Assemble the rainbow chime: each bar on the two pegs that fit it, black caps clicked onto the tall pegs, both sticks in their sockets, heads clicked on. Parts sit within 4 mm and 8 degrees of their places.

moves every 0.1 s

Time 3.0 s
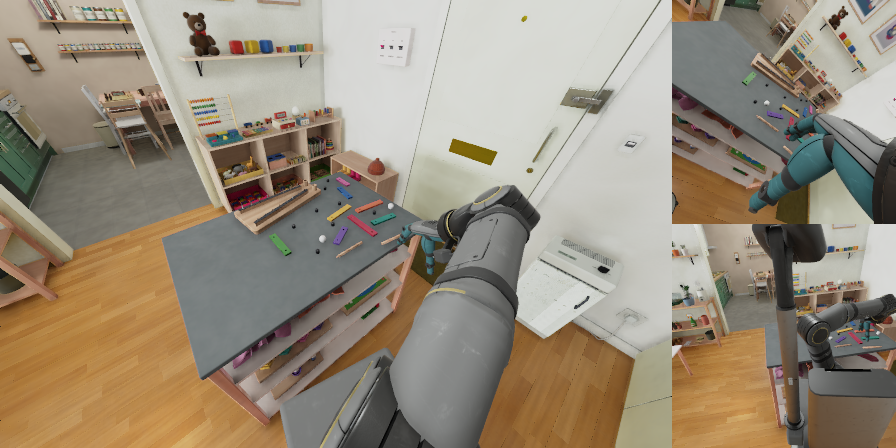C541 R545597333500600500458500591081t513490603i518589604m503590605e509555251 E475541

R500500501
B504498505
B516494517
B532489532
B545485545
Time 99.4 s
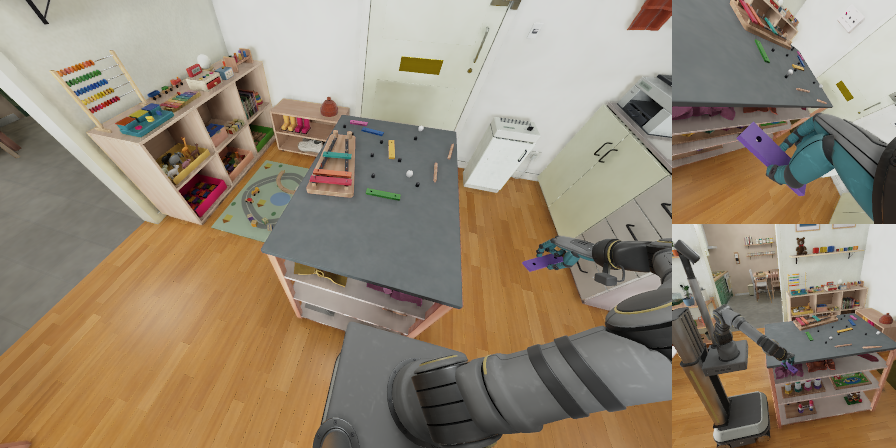C552 R641635320500600500476500597013t512522604i512557605m505538553e590562258 E515552

B494565500
B494568499
B494571499
B494573499
B493575499
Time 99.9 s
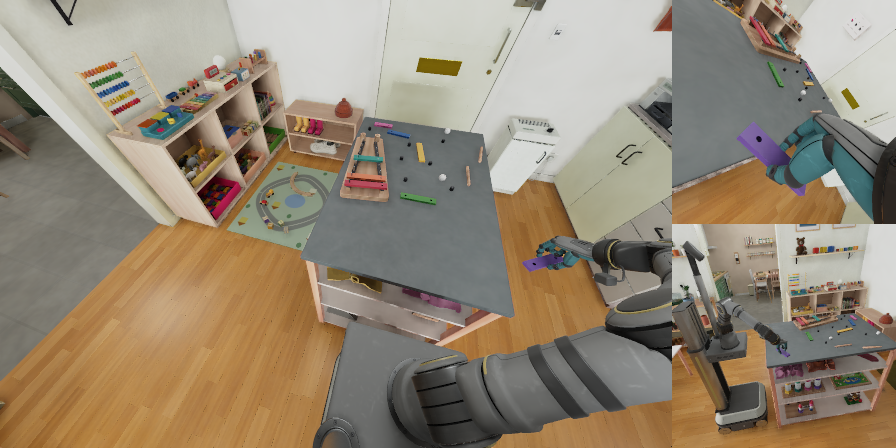C552 R641634320500600500476500597013t512522604i512557605m505538553e590561257 E515552

B493576499
B493577499
B493576500
B493575500
B494572499
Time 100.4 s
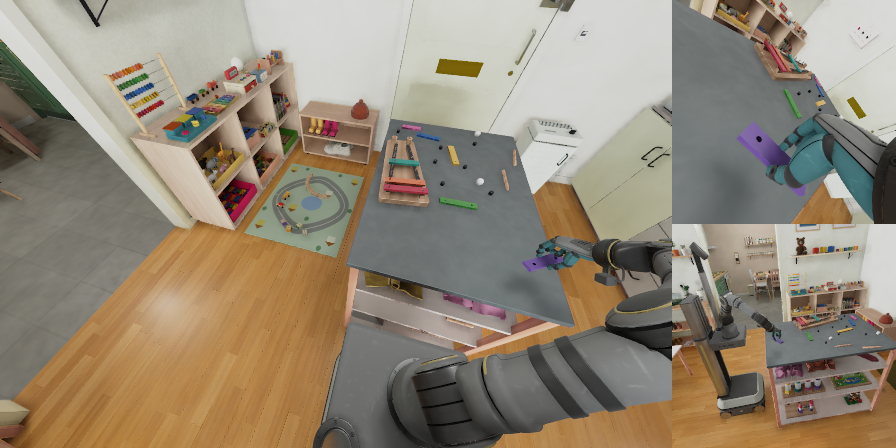C552 R641634320500600500476500597013t512522604i512557605m505538553e591561258 E515552

B494570499
B494566499
B495563499
B495558499
B495553500
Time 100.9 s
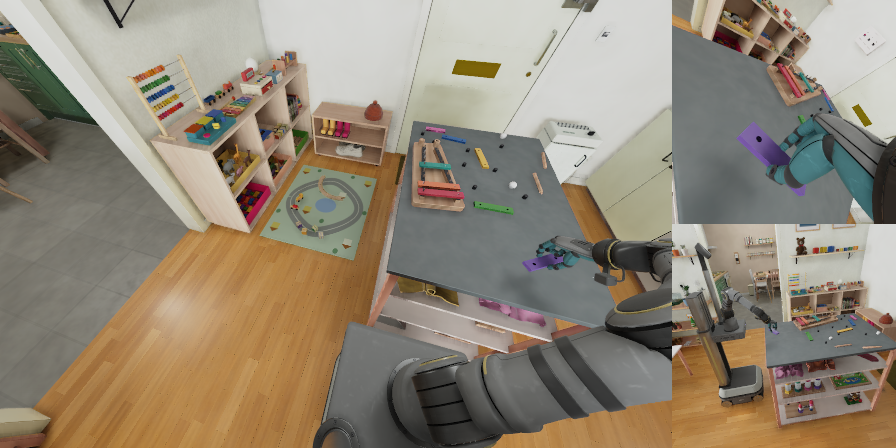C552 R641634320500600500476500597013t512522604i512557605m505538553e590561258 E515552

B496547500
B497542500
B497535499
B497528499
B498521500
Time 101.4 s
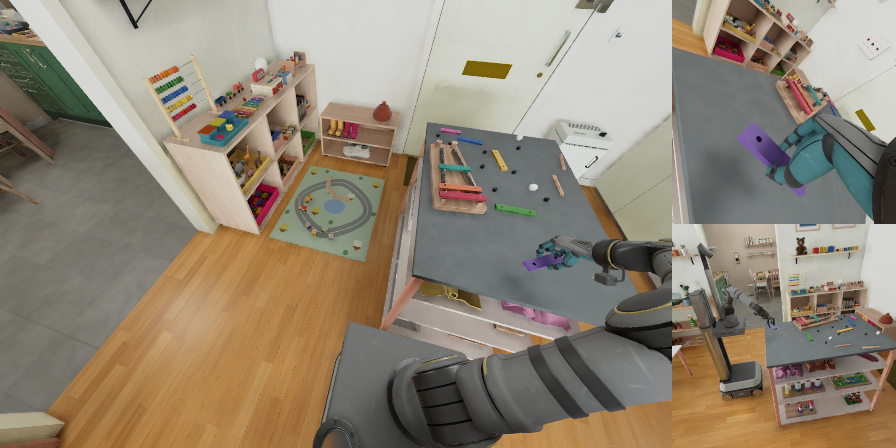C552 R641634320500600500476500597013t512522604i512557605m505538553e588561258 E515552

B499514500
hold
hold
hold
hold
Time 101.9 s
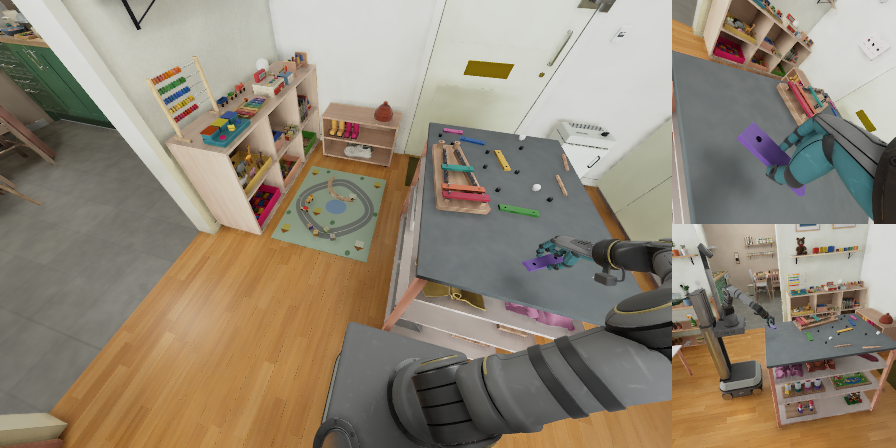C552 R641634320500600500476500597013t512522604i512557605m505538553e587561258 E515552

hold
B500501499
B500503495
B501507489
B502511481
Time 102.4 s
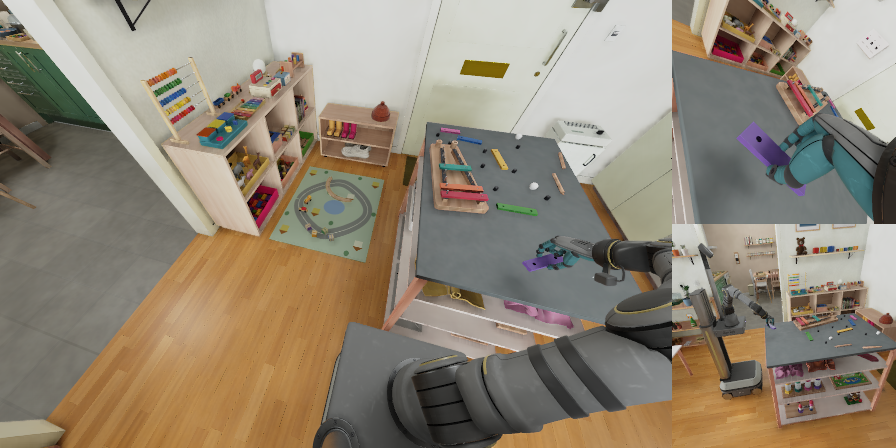C552 R641634320500600500476500597013t512522604i512557605m505538553e587561259 E515552

B502516474
B502520466
Rt503514496 B503525460
B504528453
B505532447
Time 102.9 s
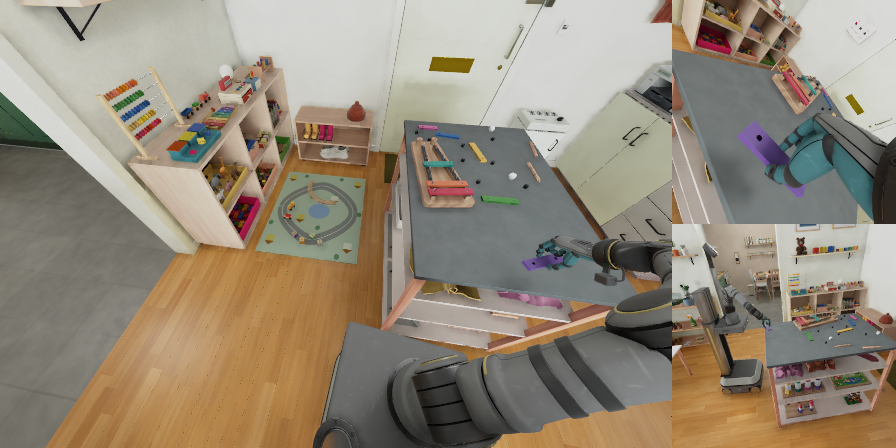C552 R641634320500600500476500597013t513522604i512557605m505538553e588561259 E515552

B506535442
B506539437
B507541431
B508544426
B508546423
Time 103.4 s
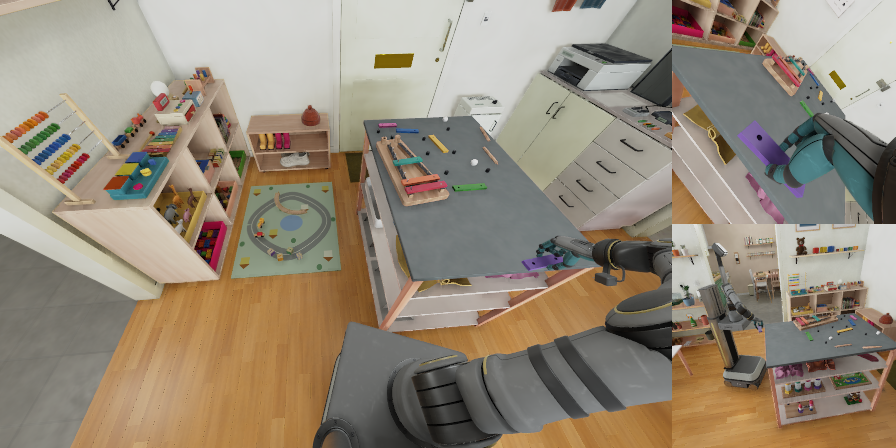C552 R641634320500600500476500597013t514522604i512557605m505538553e588562259 E515552

B508548420
Rt500514496 B509550416
B510552414
B510552412
B510553411
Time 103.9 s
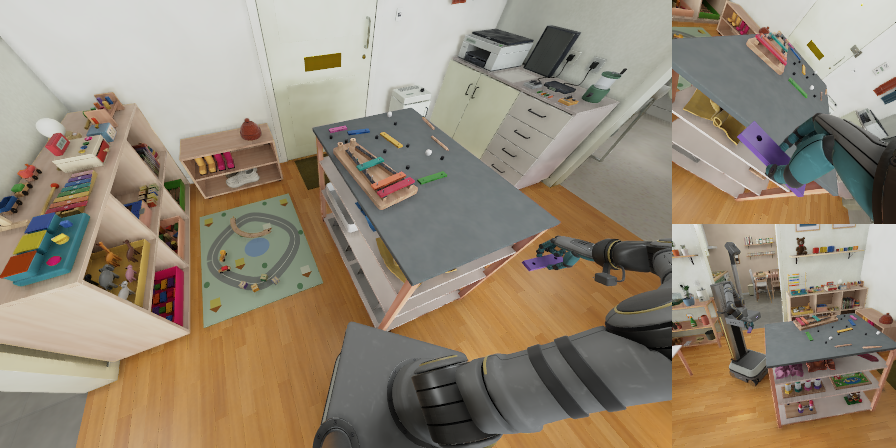C552 R641634320500600500476500597013t513522604i512557605m505538553e589561259 E515552

B510553411
B510553411
B510553412
B509552413
B509551415
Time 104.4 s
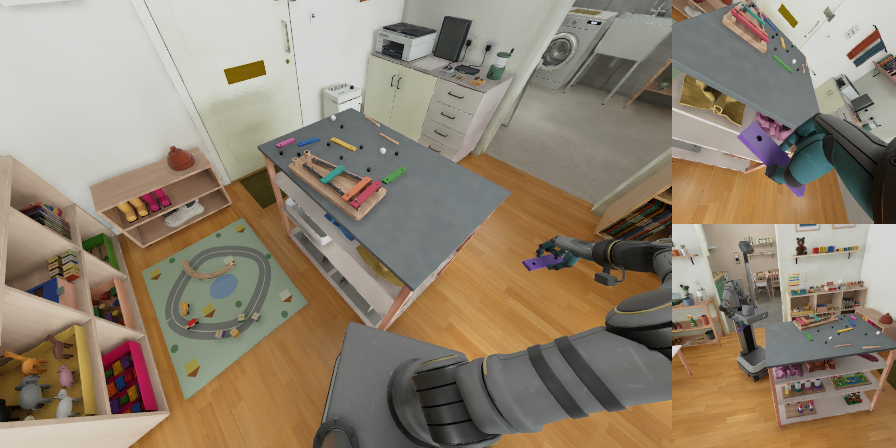C552 R641634320500600500476500597013t513522604i512557605m505538553e589561259 E515552

B509549417
B509548420
B508546423
B507544427
B507540432
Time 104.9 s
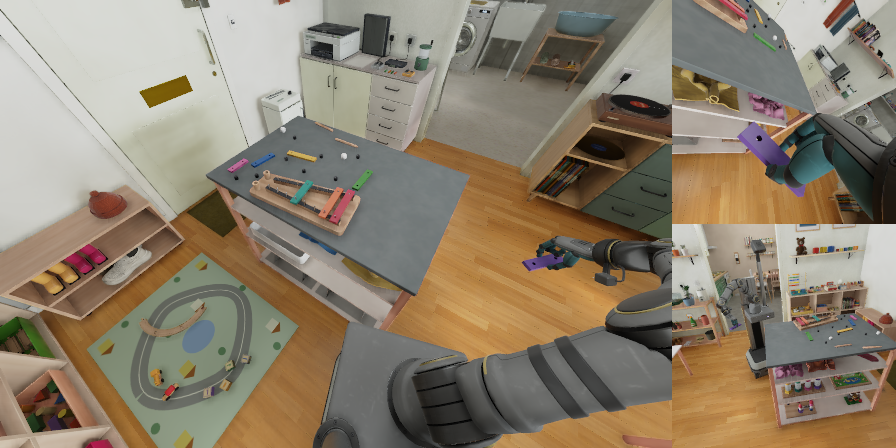C552 R641634320500600500476500597013t513522604i512557605m505538553e588561259 E515552

B506537438
B506534443
B505531449
B504527455
B503523462
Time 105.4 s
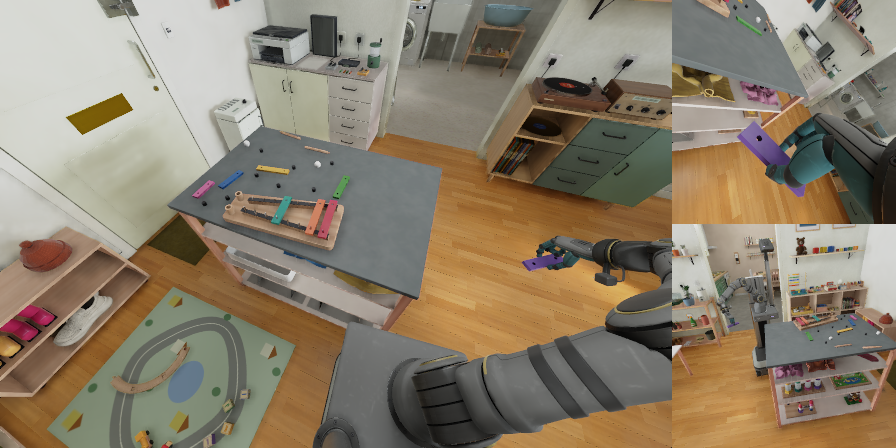C552 R641634320500600500476500597013t513522604i512557605m505538553e588561258 E515552

B502519468
B502515475
B501510483
B501506490
B500504496
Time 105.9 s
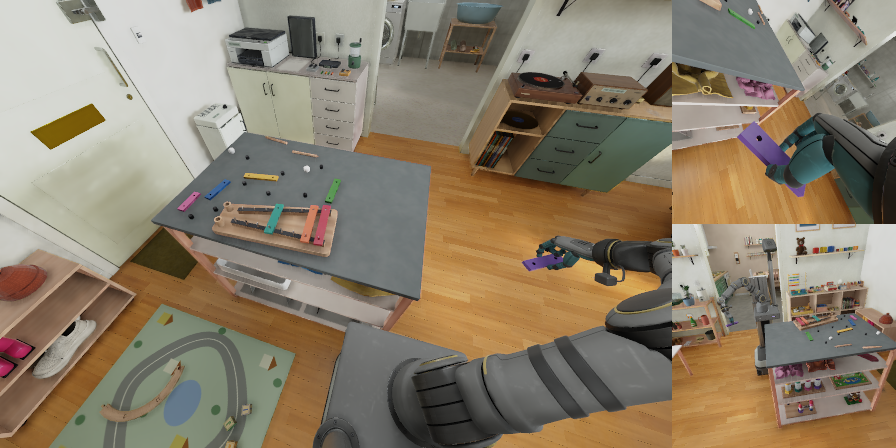C552 R641634320500600500476500597013t513522604i512557605m505538553e587561258 E515552

B499511500
B498525501
B497540500
B496552500
B495559500
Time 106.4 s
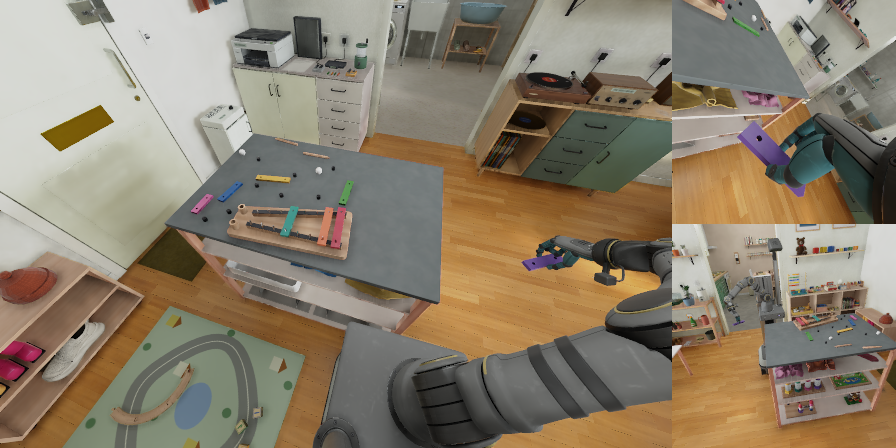C552 R641635320500600500476500597013t513522604i512557605m505538553e589561258 E515552

B495562500
B495561500
B496556500
B496547500
B497534500
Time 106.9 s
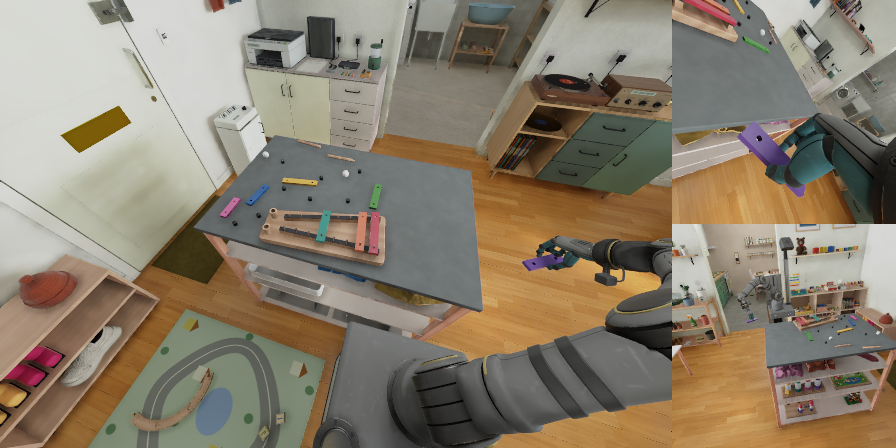C552 R641634320500600500476500597013t513522604i512557605m505538553e589561258 E515552

B499519500
hold
Rt500514497i503485496
hold
hold
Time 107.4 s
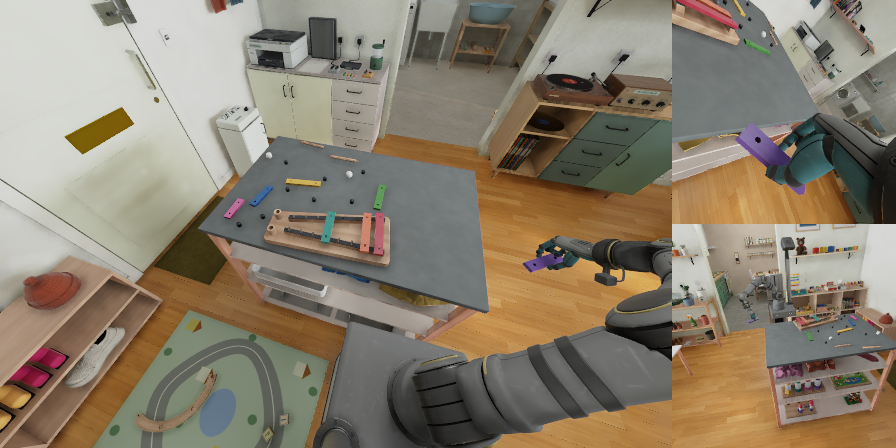C552 R641634320500600500476500597013t511522605i514557605m505538553e587561258 E515552

hold
hold
hold
B502503499
Rt502515496i501486496 B508513498
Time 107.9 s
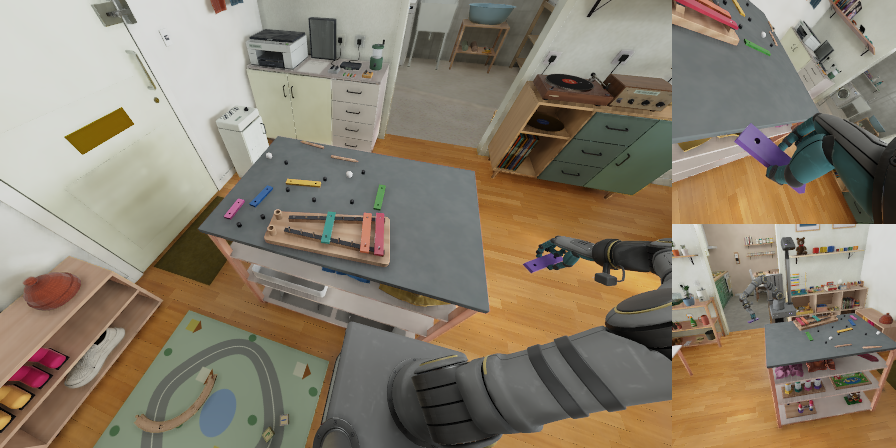C552 R641634320500600500476500597013t511522605i514557605m505538553e587562258 E515552

B517527496
B525539494
B530546493
B531548493
Rt503515496 B529545493
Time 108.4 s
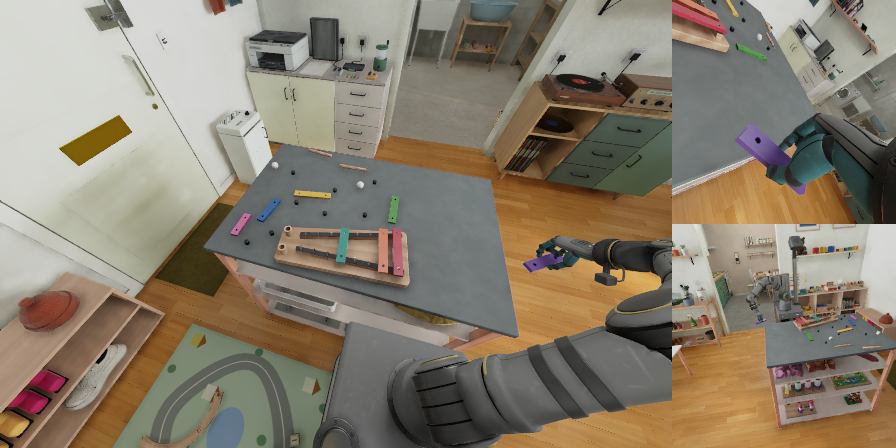C553 R639637319499600499476500597013t511522605i513557605m505538553e583562253 E515552

B524539491
B514526495
hold
hold
hold
